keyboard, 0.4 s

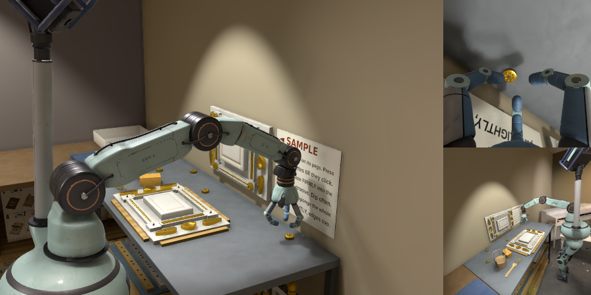R 225 698 1477, 2 100 1, -70 1 72, 44, tips 0 -31 133, 25 14 132, -26 15 132. Base. Camera 755, 0 27 96, 100 -1 0

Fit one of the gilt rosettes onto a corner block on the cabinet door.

> d20 f6 w9 x6 thumb 0 2 -1 index -5 -2 -1 middle 5 -2 -1
